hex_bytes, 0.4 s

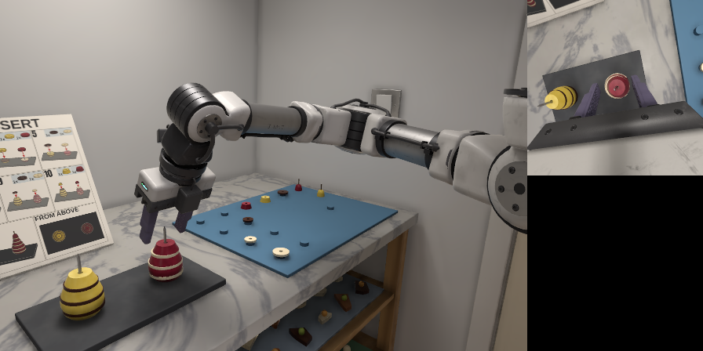R -162 250 585, -32 90 30, 69 1 73, 56. Base. Camera 352, 0 25 97, 100 -2 0

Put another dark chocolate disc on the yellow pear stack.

9CDA73623800800800997800800800
